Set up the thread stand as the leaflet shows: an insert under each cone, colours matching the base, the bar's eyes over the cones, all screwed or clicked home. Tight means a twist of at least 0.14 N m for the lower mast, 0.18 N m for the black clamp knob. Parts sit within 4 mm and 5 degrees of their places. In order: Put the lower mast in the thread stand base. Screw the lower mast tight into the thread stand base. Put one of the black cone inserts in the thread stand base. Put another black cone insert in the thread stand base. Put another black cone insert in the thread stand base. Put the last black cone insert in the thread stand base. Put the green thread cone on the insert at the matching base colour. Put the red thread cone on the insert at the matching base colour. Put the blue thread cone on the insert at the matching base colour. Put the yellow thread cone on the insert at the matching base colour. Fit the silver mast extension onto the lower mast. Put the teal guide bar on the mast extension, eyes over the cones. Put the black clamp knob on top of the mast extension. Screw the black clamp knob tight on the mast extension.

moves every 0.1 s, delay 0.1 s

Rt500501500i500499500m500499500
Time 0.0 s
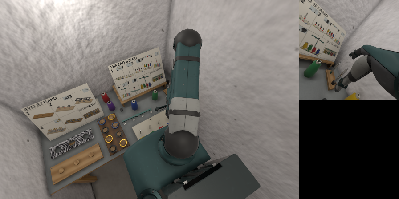C559 R534693376502588548512452587096t515488623i521606624m504606625e536577355

R503501506498501500500t500512501i500488501m500488500
R508503515496502500500t500511501i500487501
R513505524492502500500t500514501i500487501m500488500
R517507530488503501500t500513500i500488500m500488500
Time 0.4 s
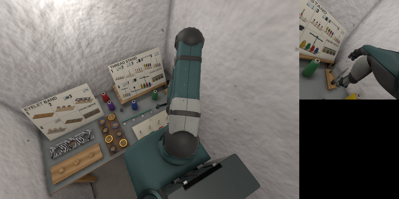C559 R537695382503591542514458590079t515500624i521592626m504595625e537573353

R520507532485503501500t500513500i500489500m500488500
R521507531483503501500t500512500i500490500m500488500
R521507530483503502500t500512500i500489500m500488500
R520507529485502502500t500510500i500488500m500488500
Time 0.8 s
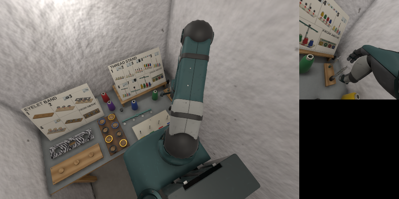C559 R545699395502598520519480596050t515515625i521579626m504580625e540565348

R519508527487502502500t500509500i500495500m500495500
R518509524488502502500t500502500i500495500m500495500
R514510518491501501500t500503500m500497500
R510511511495501500500t500502499i500495499
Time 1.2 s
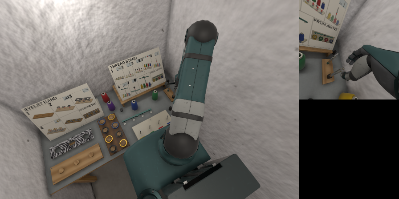C559 R552703405500600502522498598035t515521625i521571626m504572625e543567348

R506508505497501500500t501510498i500492498m500496499
R502503502499500500500t500501500i500501500m500499500
Ri500503501
Ri500504501
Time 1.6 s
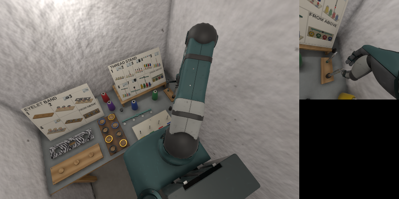C559 R553705406500600500522500598029t515525624i521569625m504570625e544569350

hold
R500506500
R500514500
R500520500
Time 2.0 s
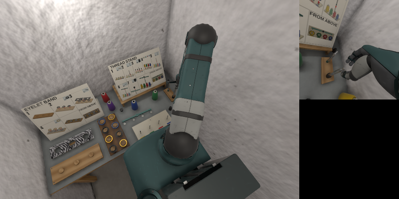C559 R553708406500600500522500598031t515524624i521570625m504570625e544571351

R500522500
R500519500
R500514499
R500508500
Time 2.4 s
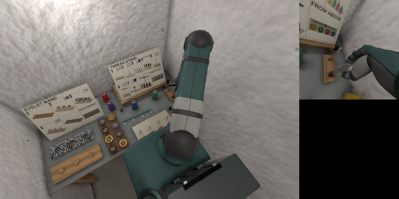C559 R553716406500600500522500598031t515524624i521570625m504570625e545578354

R500504500
hold
Rt500502500i500498500m500499500
Rt500506500i500495500m500495500
Ri500495500
